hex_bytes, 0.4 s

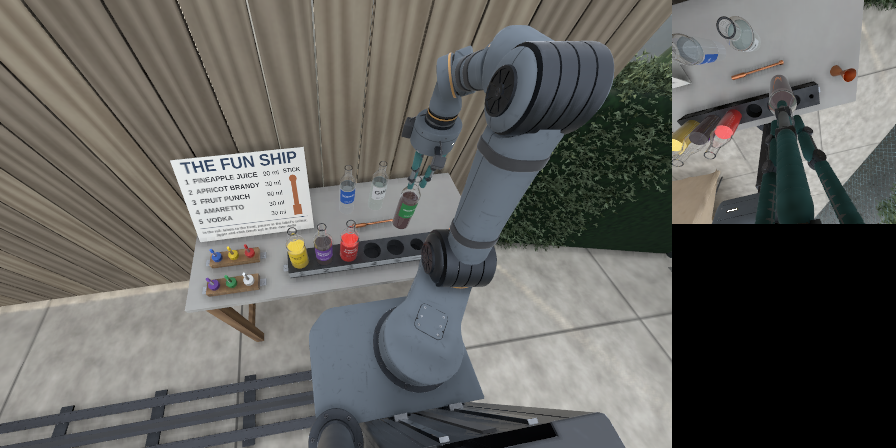R 228 551 500, 1 100 2, 79 -1 61, 26. Camera 839, 0 84 54, 100 0 0

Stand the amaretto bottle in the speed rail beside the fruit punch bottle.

7B436D7C380F80281CE48
